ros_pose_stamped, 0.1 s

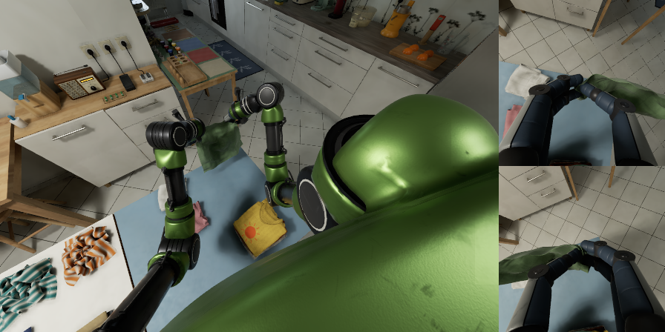R 581 -301 1113, 55 -3 -83, -22 -97 -11, 0, tips 0 -6 143, 12 7 145, -12 6 145. L 590 -116 1113, 55 -3 -84, 9 -99 10, 0, tips 0 6 143, 12 -7 145, -12 -7 145. Base. Camera 104 -41 1619, 42 -30 -85, -58 -82 1
right_pose: {position: {x: 0.5809, y: -0.3007, z: 1.1125}, orientation: {x: -0.950, y: 0.122, z: -0.287, w: 0.023}}
right_gripper: {position: 0.0000}
right_thumb: {thumb_x: 0.0000, thumb_y: -0.0064, thumb_z: 0.1428}
right_index: {index_x: 0.0115, index_y: 0.0069, index_z: 0.1449}
right_middle: {middle_x: -0.0115, middle_y: 0.0061, middle_z: 0.1448}
left_pose: {position: {x: 0.5903, y: -0.1157, z: 1.1129}, orientation: {x: 0.956, y: 0.060, z: 0.285, w: 0.036}}
left_gripper: {position: 0.0000}
left_thumb: {thumb_x: 0.0000, thumb_y: 0.0059, thumb_z: 0.1427}
left_index: {index_x: 0.0115, index_y: -0.0066, index_z: 0.1451}
left_middle: {middle_x: -0.0115, middle_y: -0.0066, middle_z: 0.1451}
base: {forward: 0.0000, left: 0.0000, turn_left: 0.000}

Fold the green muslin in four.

right_pose: {position: {x: 0.5722, y: -0.3009, z: 1.1174}, orientation: {x: -0.948, y: 0.122, z: -0.291, w: 0.024}}
right_gripper: {position: 0.0005}
right_thumb: {thumb_x: 0.0000, thumb_y: -0.0014, thumb_z: 0.1408}
right_index: {index_x: 0.0115, index_y: 0.0022, index_z: 0.1430}
right_middle: {middle_x: -0.0115, middle_y: 0.0013, middle_z: 0.1428}
left_pose: {position: {x: 0.5809, y: -0.1164, z: 1.1178}, orientation: {x: 0.954, y: 0.059, z: 0.291, w: 0.035}}
left_gripper: {position: 0.0005}
left_thumb: {thumb_x: 0.0000, thumb_y: 0.0011, thumb_z: 0.1406}
left_index: {index_x: 0.0115, index_y: -0.0030, index_z: 0.1429}
left_middle: {middle_x: -0.0115, middle_y: -0.0016, middle_z: 0.1430}
base: {forward: -0.0419, left: 0.0000, turn_left: 0.000}
